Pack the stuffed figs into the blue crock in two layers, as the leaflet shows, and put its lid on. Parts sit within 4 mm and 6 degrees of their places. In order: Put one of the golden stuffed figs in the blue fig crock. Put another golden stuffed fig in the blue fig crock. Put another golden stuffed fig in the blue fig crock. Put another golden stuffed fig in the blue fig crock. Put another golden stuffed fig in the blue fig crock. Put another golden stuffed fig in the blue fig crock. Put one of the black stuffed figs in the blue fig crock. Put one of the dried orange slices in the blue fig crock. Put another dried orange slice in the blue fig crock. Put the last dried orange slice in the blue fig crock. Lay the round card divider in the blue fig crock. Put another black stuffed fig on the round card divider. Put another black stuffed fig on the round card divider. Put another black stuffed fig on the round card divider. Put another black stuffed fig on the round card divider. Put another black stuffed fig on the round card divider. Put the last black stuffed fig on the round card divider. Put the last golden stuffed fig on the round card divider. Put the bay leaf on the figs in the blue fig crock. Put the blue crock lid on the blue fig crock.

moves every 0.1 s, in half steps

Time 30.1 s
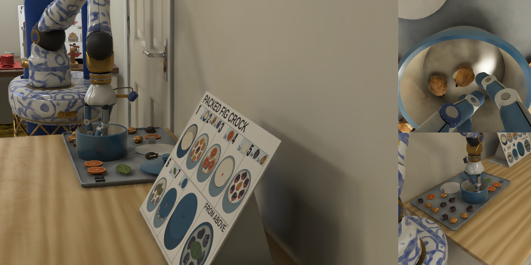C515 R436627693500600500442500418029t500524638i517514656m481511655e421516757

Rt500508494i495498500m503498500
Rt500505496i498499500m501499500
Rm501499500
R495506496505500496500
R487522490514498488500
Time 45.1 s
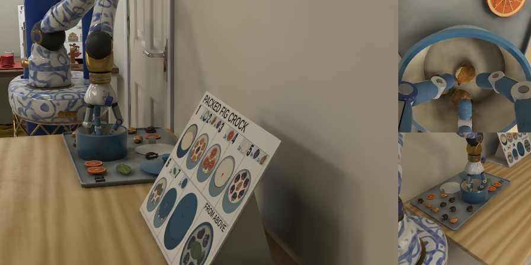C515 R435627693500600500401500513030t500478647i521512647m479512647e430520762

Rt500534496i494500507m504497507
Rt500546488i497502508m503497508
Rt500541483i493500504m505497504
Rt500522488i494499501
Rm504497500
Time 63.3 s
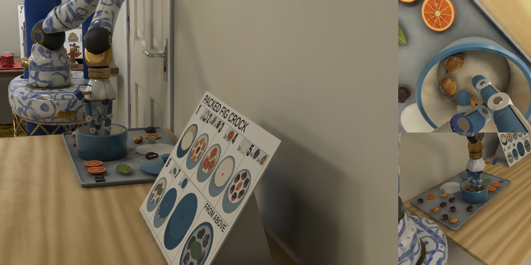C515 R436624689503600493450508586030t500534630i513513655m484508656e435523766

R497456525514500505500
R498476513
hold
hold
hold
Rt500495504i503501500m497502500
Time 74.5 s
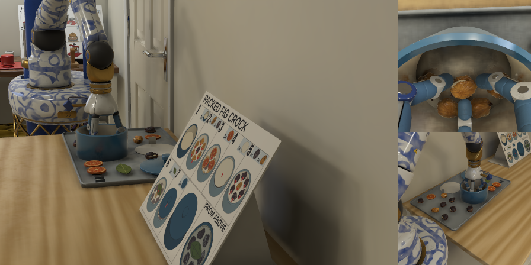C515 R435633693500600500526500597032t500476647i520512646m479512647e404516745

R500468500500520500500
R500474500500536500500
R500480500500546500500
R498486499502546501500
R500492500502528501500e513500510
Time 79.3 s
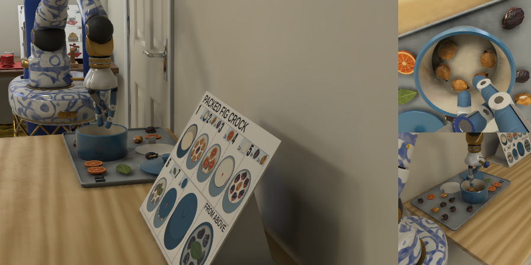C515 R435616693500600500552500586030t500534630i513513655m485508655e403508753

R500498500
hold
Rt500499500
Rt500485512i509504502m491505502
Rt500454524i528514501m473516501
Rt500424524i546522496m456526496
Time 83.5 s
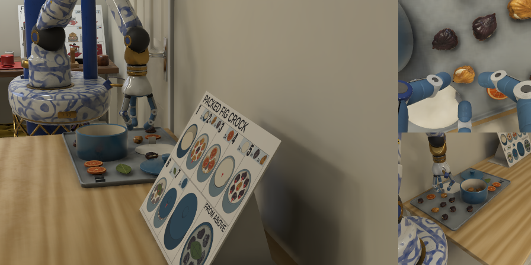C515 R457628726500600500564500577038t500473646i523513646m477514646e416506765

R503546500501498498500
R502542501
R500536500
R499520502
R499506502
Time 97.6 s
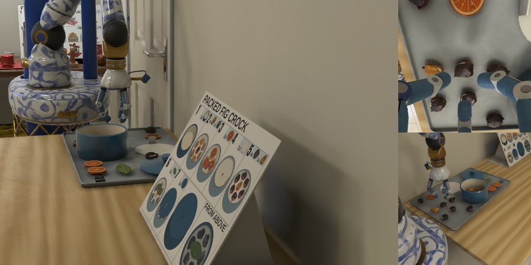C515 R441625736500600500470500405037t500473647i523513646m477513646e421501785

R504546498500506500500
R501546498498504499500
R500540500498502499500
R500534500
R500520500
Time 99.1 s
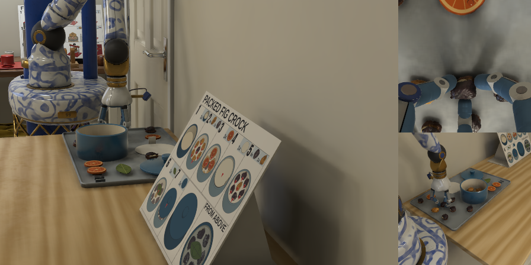C515 R441637735500600500467500406026t500480647i519511646m481511647e427507779

Rt500503498i498499499m503498498
Rt500506498i495497498m507496497
Rt500505498i497498498m505497498
hold
hold
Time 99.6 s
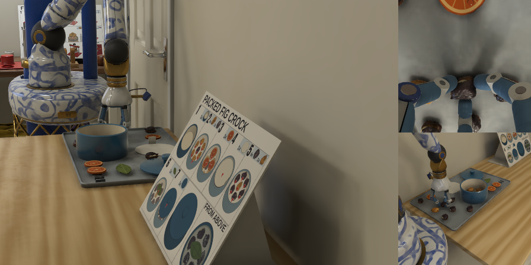C515 R441637735500600500467500406025t500481646i518511646m482511647e427508779

R500470500t500503499m504496498
R500440500e478472536
R500412500
R499402494500508500500
R495424474502536501500t500504498i496498498m505497498
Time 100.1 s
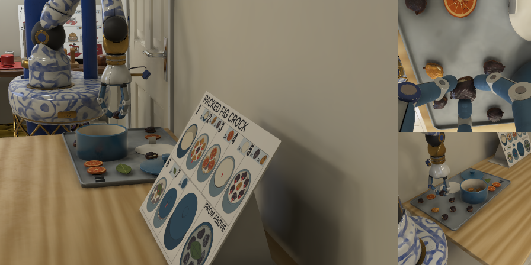C515 R441618734501600500462500408025t500481647i518511646m482511646e419500788

R491454451502566501500
R494482438500584503500m505496498
R493494432499592502500
R491500431499592502500i496497498e547540477
R488500432500592500500e546542475
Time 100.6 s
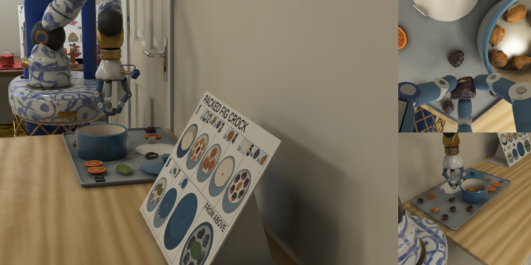C515 R439614718500600501408500462024t500481646i518510646m482511646e426505784

R490500433498592499500
R490500433497592500500
R490500433499592502500
R490500433500592500500
R490506436498590499500
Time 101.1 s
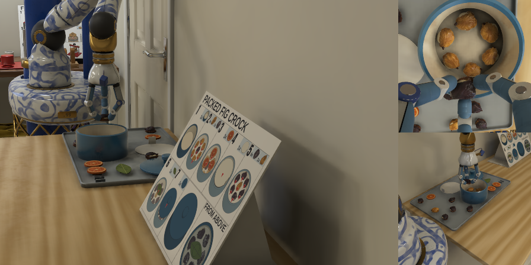C515 R436614700500600501411500545024t500481646i518510646m482510646e435517775

R491514441497582500500
R495530464499552502500
R498544486500520500500
R500532497498504499500t500504499i496499499m504497498
Rt500503499i497499499
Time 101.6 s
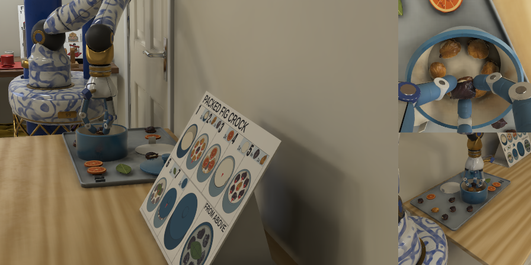C515 R435622693500600500429500571025t500481646i518511646m482510646e439527767

hold
hold
R499520502e507512498
R497540500e510522493
R497550500i498499499m503498499e511526488
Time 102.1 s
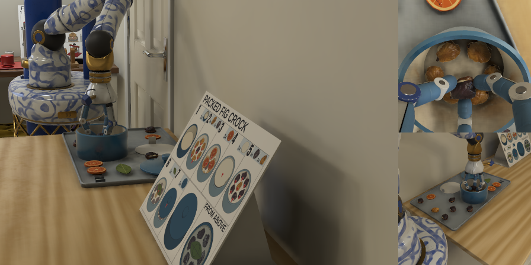C515 R435627693500600500429500571025t500481646i518511646m482511646e440529766

R499548502t500502499m502498499
R499538502
R500526500i499499499
Rt500502500
R500502500
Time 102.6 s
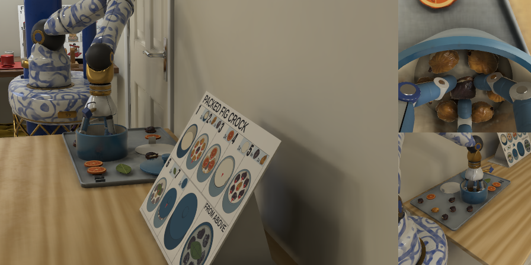C515 R435635693500600500429500571026t500480647i519511646m482511647e441533764

Ri499500500
Rm502498499
Rt500501499m501499500
Ri499500500
Rt500499500i500500499m499500500
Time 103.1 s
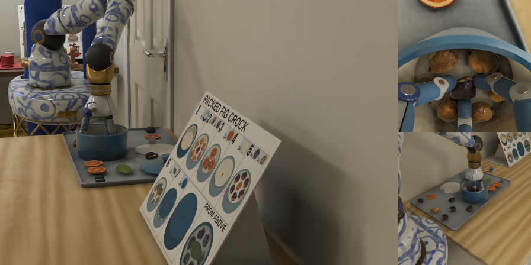C515 R435635693500600500429500571027t500480647i519511646m481511647e441533764

Ri501500500m499501500
Rt500498501i502501500m498501500
Rt500498500i503501500
Rt500498500i502501500
Rt500497499i501500500
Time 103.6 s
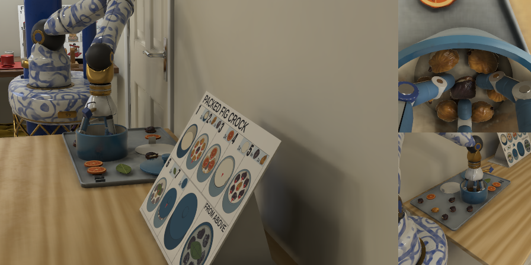C515 R435635693500600500429500571032t500477647i521512646m479512647e441533764

Ri499499501
Rt500499500
R500496500i499500500
R500484500
R500470500
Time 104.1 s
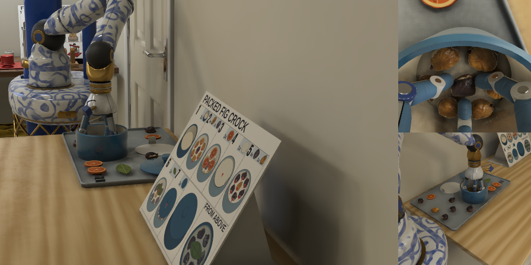C515 R435633693500600500429500571032t500476647i520512646m479512647e441532765

R498460499i501500500
R498458499
R500472500
hold
hold
hold
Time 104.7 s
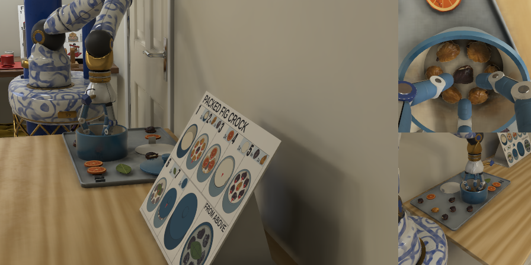C515 R435626693500600500429500571032t500476647i521512646m479512647e440529766

R500472500t500495500i504503501m496502500
R500442497t500489500i509506501m491505500
R497418488t500485499i513508500m487508499
R495410476t500488500i512507500m488507500e483478500
R493420475t500493500
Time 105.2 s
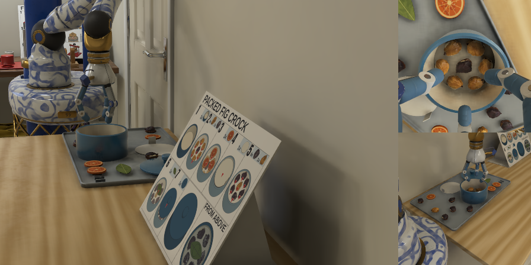C515 R435610691500600500429500571060t500461647i532519647m468519647e436523768

R496440482
R497466490
hold
hold
hold
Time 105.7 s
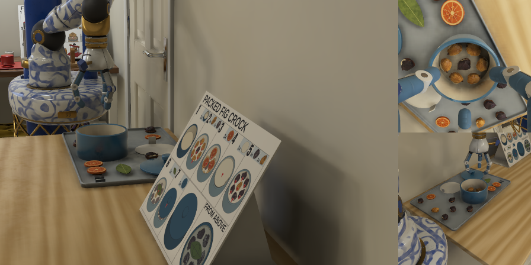C515 R434602688500600500429500571067t500459647i536521647m464521647e434521767

R502504487499472502500t500499500
R503508472496442502500
R503512462495420504500
R504514458495406506500
R505514456494400508500e490512470
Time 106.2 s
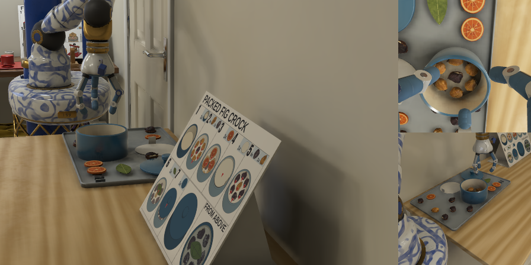C515 R435605681497600496403498523067t500458647i536521647m464521647e432522762

R505514454494398508500e490514473
R506514455494398511500
R505514454496398512500
R503514455498398513500
R503514455498400516500
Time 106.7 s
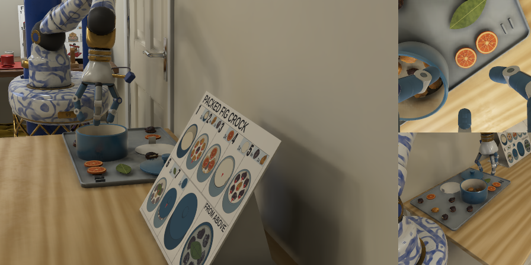C515 R436609667493599488431487429067t500458647i536521647m464521647e428526753

R505514456498400516500
R506514455500400517500
R503514455500398520500
R503516455500400520500
R505518456501400523500e491532471
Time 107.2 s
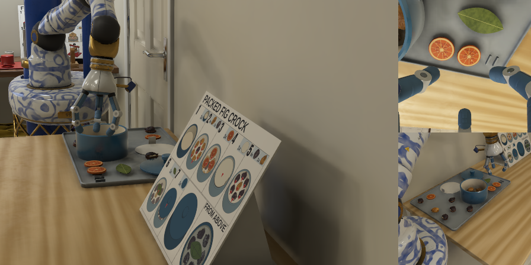C515 R437613655490598480518482403067t500458647i536521647m464521647e423532744

R504522458501408523500e495536474
R504536471501436516500
R501546486501468508500
R499532494500488503500
R500512500
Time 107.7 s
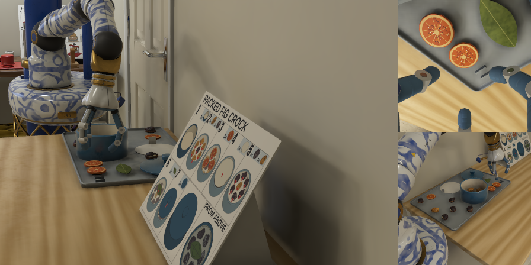C515 R438621649488597477557487419067t500458647i536521647m464521647e422540739

hold
hold
R496518492
R491538486
R491550486
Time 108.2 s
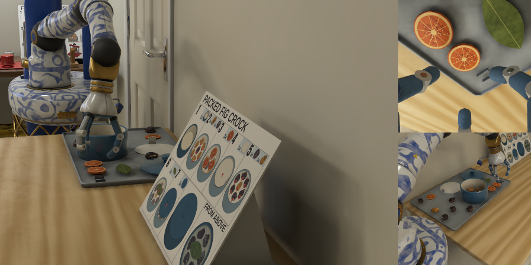C515 R437626647489597477557487419067t500458647i536521647m464521647e422543737

R493548490
R495544496
R498538499
R500522500
hold
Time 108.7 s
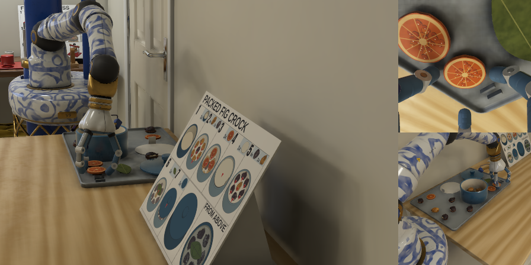C515 R436636647489597477557487419067t500458647i536521647m464521647e422549735

hold
Rt500503500i497498500m503498500
Rt500505500i495497500m505497500
Rt500505500
Rt500502499m503498499
Rt500506499i493496498m507496498
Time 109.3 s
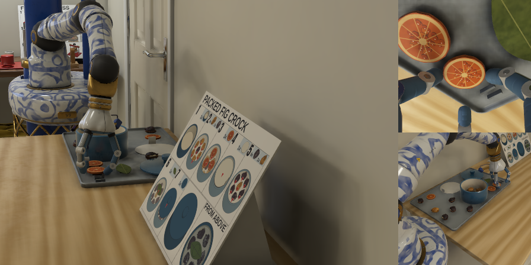C515 R436636647489597477557487419057t500463646i532519647m469518647e422549735

hold
hold
Rt500505499i495495499m503498500
Rt500504499i497495499m501500500
Rt500503500i499496500m499501501
Rt500502500i500496500m498501501
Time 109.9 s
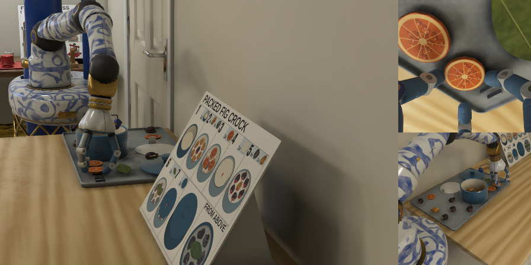C515 R436636647489597477557487419050t500465647i529518646m475515646e422549735

R500496500t500501500i500497500m497501501
R500478500
R500454500i499498499m498501500
R499426502i499499500
R499410504500498500500
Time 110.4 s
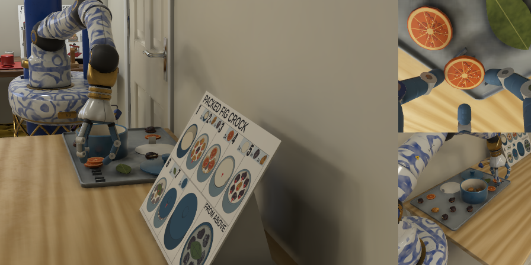C515 R436627647489597477557487419053t500465647i530518647m472516646e421544736

R502420524500484500500
R505444551503470500500
R506470569503458500500
R506488576503452500500e492420554
R506498579503452500500
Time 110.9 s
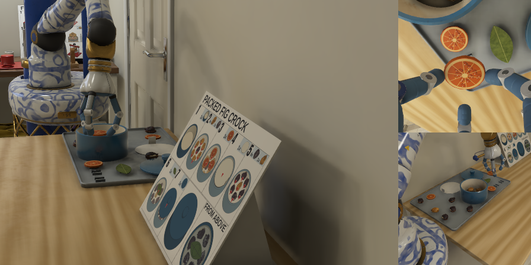C515 R437614660496597475578487438053t500465647i531518647m471516646e419523748

R506500579500452500500
R505500581500450500500
R506502576500454500500
R504516558500466500500
R503528537500478500500
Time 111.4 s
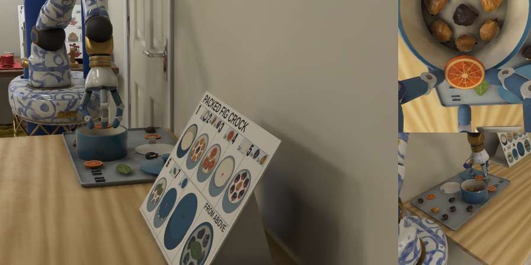C515 R439615679507596474596486475053t500465647i531518647m471516646e412509758

R501522516500488500500
R499506504
hold
hold
R500518497
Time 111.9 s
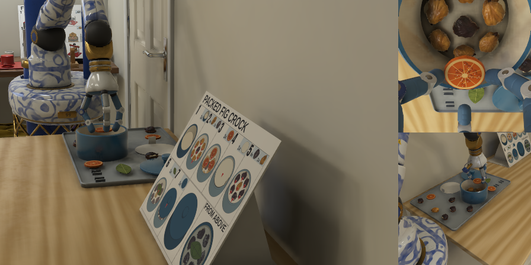C515 R439618681508596475597486480053t500465647i531518647m471516646e411509758

R500534497
R500542497
R498542499
R500536500
R500524500
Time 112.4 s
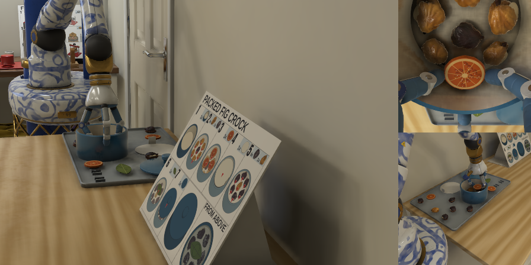C515 R439628681508596475597487480053t500465647i531518647m471516646e413513754

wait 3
R500500500
Rt500501500i499499500
Rt500501500
Rt500499500i501500500
Rt500498500i501501500m499501500
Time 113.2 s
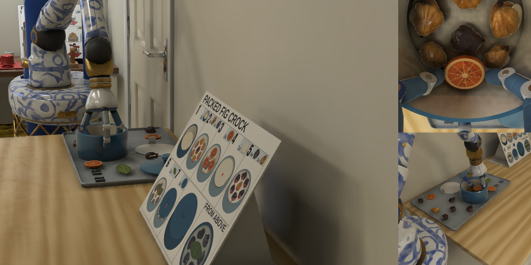C515 R439629681508596475597486480054t500464647i531519647m471516646e414514753

Rt500498500i502501500m498501500
Rt500497500i503501500m497502500
Rm496502500
hold
Rm498501500
Ri500500499m499501500
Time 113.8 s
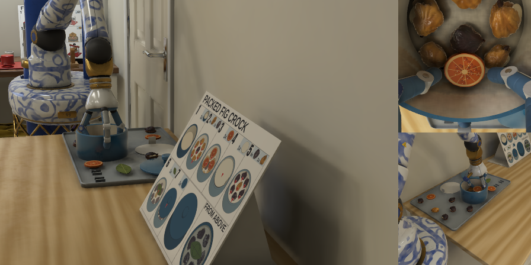C515 R439629681508596475597486480062t500461647i534520647m467519646e414514753

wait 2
R500496500
R500486500
R500472500
R500458500
R500448500
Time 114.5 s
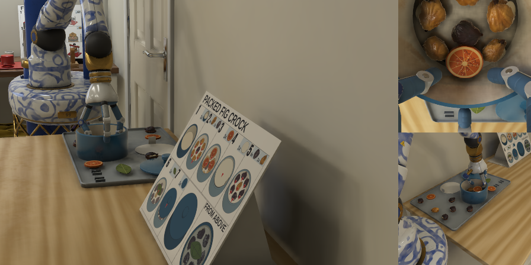C515 R439624681508596475597486480062t500460647i534520646m467519646e412511755

R502446501
R500452500
R500472500
hold
hold
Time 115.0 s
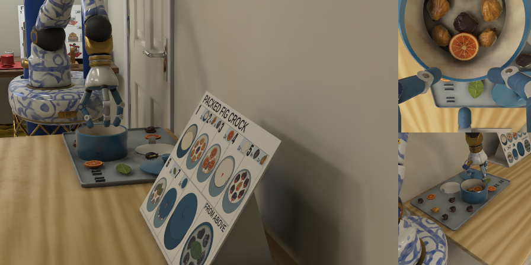C515 R439614681508596475597486480062t500460647i534520646m467519646e410507759

hold
R498500493506524499500t500498499i502501500m497502500e518512499
R496500485512550497500
R495500479515572494500t500498500
R492500477516588495500
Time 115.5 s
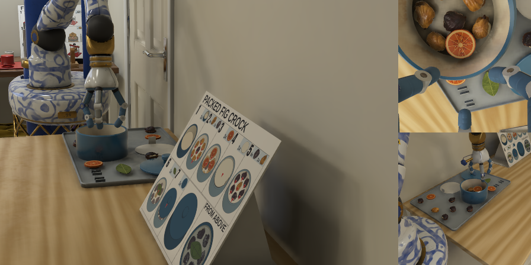C515 R438614678502598481580487442067t500458646i535520646m464521646e415511757

R492500477515592496500
R493500475513594500500
R492500474510594503500
R492500474509594504500e533560472
R493502475505594506500
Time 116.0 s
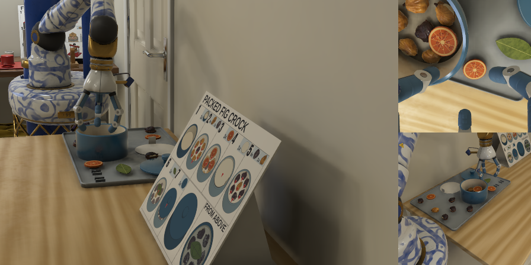C515 R436614672491599496507496400067t500458647i536521646m464521646e424525750

R493502475503594510500
R492500474500596513500
R492500474499594514500
R491506476498592516500
R491512478497584518500
